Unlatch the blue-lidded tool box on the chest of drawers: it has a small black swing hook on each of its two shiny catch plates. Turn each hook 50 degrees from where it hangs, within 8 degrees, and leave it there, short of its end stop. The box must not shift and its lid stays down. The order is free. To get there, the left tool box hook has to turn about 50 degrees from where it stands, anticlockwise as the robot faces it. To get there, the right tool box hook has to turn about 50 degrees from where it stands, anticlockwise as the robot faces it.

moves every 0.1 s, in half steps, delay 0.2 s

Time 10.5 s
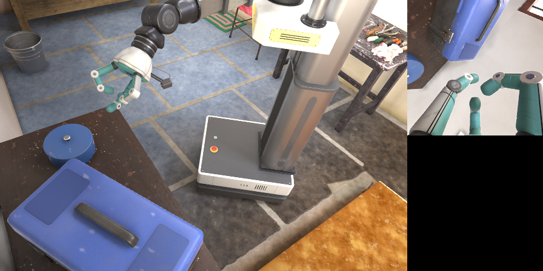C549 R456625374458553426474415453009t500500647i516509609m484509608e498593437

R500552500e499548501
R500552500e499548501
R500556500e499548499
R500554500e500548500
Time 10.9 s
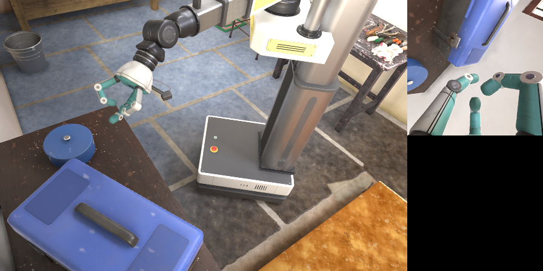C549 R456635374458553426474415454009t500500647i516509609m484509608e498603437

R500552500e499548501
R501552501e499548501
R501554501e499548501
R500552500e499548501
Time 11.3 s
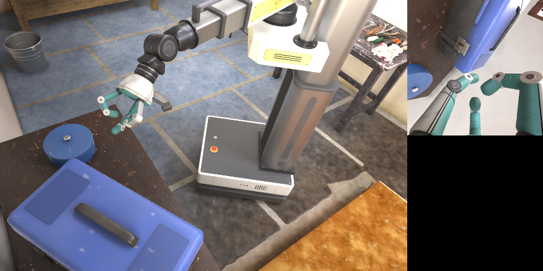C549 R456645374458553426474415454009t500500647i516509609m484509608e498613437

R500552500e497548500
R500554500e497548500
R500552500e499548501
R500550500e499548501
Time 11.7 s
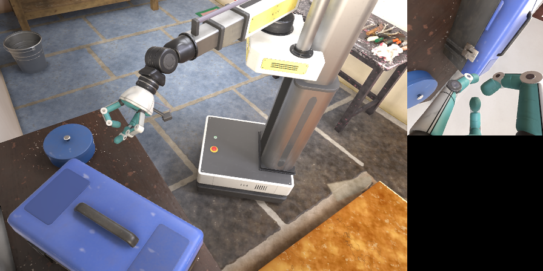C549 R456655374458553426474415454009t500500647i516509609m484509608e498623437

R500546500e500548503
R500538500e501544504
R500528500e500532503
R499518501e500520503
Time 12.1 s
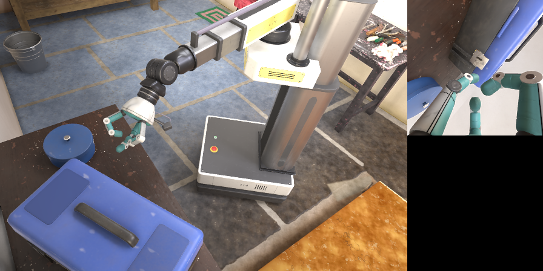C549 R456665374458552426475415454009t500500647i516509609m484509608e499633437

hold
R500502500
hold
hold
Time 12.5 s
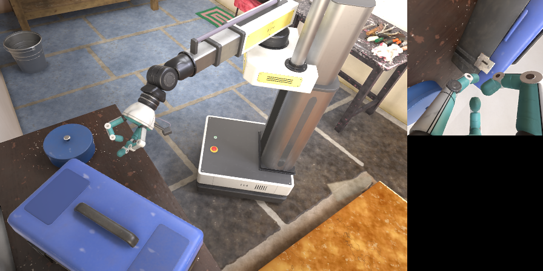C549 R456669374458552425475414455009t500500647i516509609m484509608e499637438

hold
R494500489
R487502479
R480504466501500499500
R478504459
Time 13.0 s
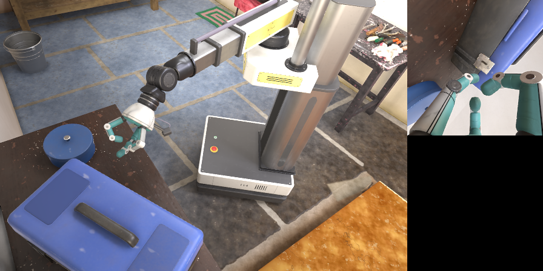C549 R455669373458552425475414455009t500500647i516509609m484509608e498637437

R475504454501500499500
R477504455
R481504462501500499500
R488504469
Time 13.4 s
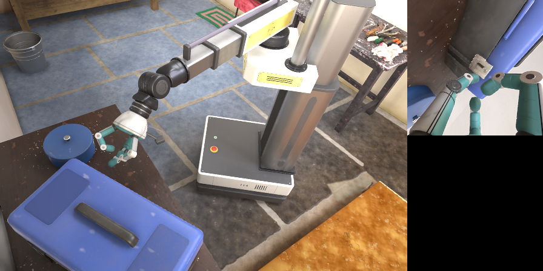C549 R451670365459553426474415454009t500500647i516509609m484509608e494637429

R494504477501500499500
R500504486
R504506493504500499500
R507506496506500497500
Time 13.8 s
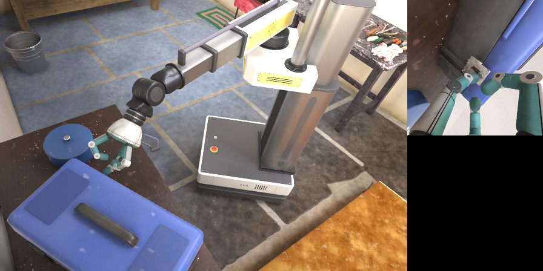C549 R448671359459554427473416453009t500500647i516509609m484509608e490638422

R507508496
R508506494503498497500
R508508494504500499500
R508506494504500499500t500498501
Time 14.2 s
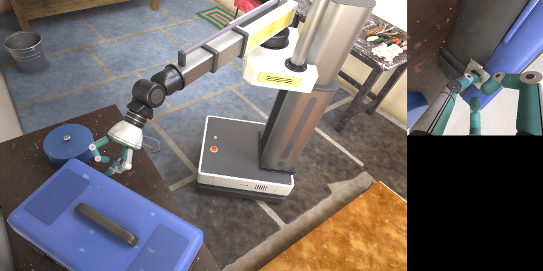C549 R449672358460557428472418451010t500501646i516509609m484509608e490637420

R508504497504500499500
R507504496503500497500t500497502
R507506496503500497500
R507506496
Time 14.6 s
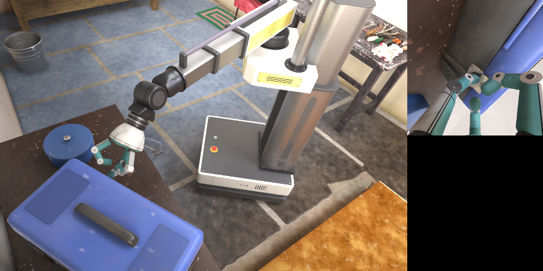C549 R451674357460559429471419449010t500501646i516509609m484509608e491638419

R504506499503500500500
R504504499503500500500t500498501
hold
R501500499
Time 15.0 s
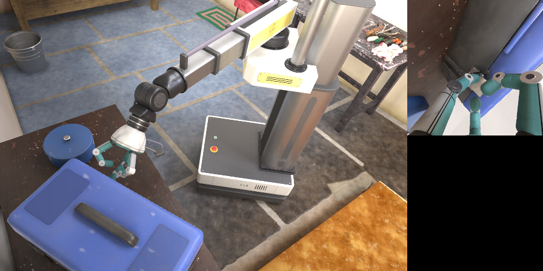C549 R452675357461560430471420447009t500501647i516509609m484509608e492638418

Rt500497501
hold
hold
hold
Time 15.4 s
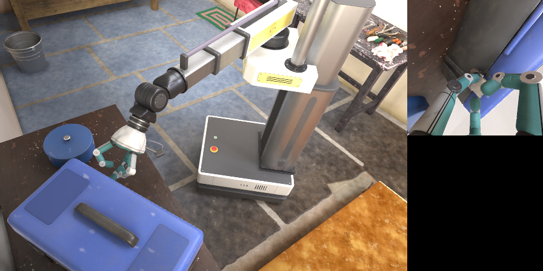C549 R452675356461561431470420447009t500500647i516509609m484509608e492638418

hold
R499498504499500499500
R500494508497500500500
R510492515496500501500
R524490521496500504500t500501500
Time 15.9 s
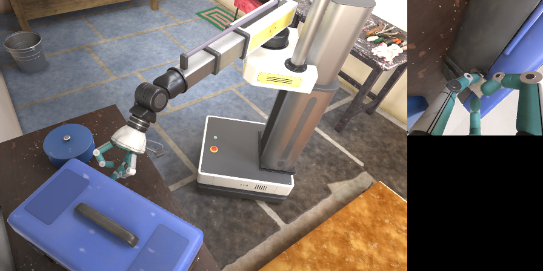C549 R452675356461560430470420447009t500500647i516509609m484509608e492638418

R544488518494500503500
R562488507494500503500t500502499
R580488491494500503500
R592488477494500503500
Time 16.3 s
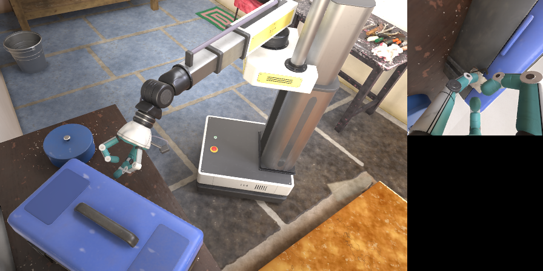C549 R457673360460558429472418450010t500499647i516509609m484509608e497638422

R595490464
R594494454499500501500
R590494447499500501500
R585496443
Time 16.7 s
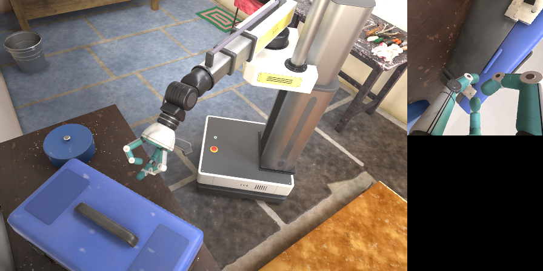C549 R474671356459554427473416453009t500500646i516509609m484509608e513638421

R572496445497498500500
R560498449
R543500458
R531500468
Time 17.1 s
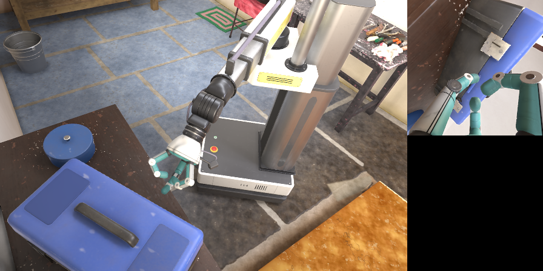C549 R491670345459553426474415454009t500500646i516509609m484509608e528637412

R515500481
hold
hold
hold
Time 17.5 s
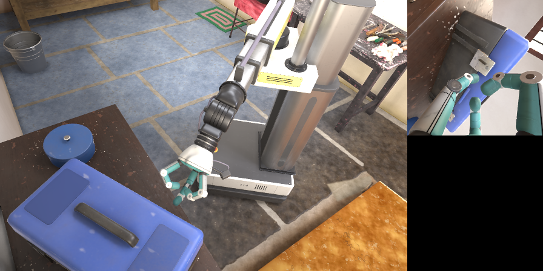C549 R498670338459553426474415454009t500500646i516509609m484509608e533637406

R500500489
R500502475
R498504465501500499500
R498504468
R500504477504500499500
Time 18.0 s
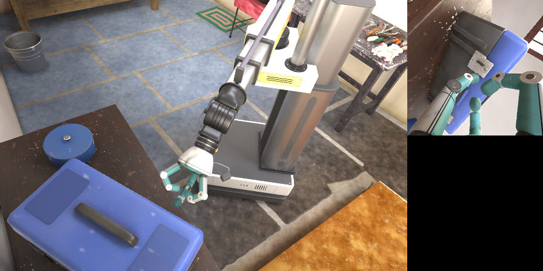C549 R498670336459553426474415454009t500500646i516509609m484509608e533637404

R503504486
R505506491504500499500
R507508496
R507508496503500497500
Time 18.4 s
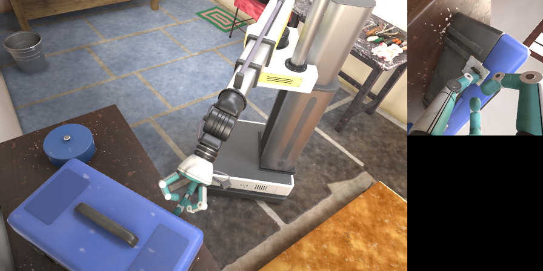C549 R498671331459555427473416452009t500500646i516509609m484509608e532637398

R507506496503500497500
R507504496504500499500
R507504496504500499500
R507506496t500499501
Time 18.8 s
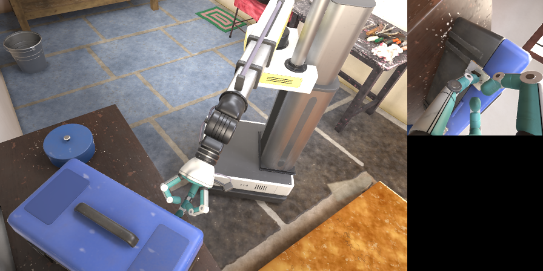C549 R499673330460557428472418451009t500500646i516509609m484509608e533638397

R507506496503500497500
R507506496
R507506496503500497500
R506504497
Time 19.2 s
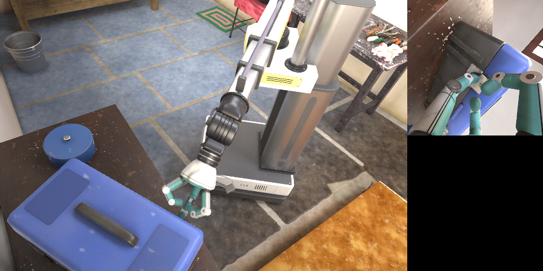C549 R500674329461559429471419449009t500500647i516509609m484509608e534637395

R504504499503500500500
hold
hold
hold
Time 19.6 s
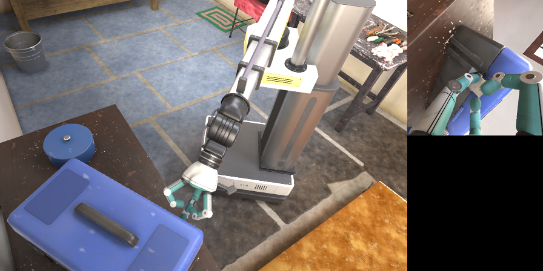C549 R501675329461560430470420448009t500500647i516509609m484509608e534637394

hold
R499498504
R499494510496500501500
R506490523494500503500
R515488536494500503500
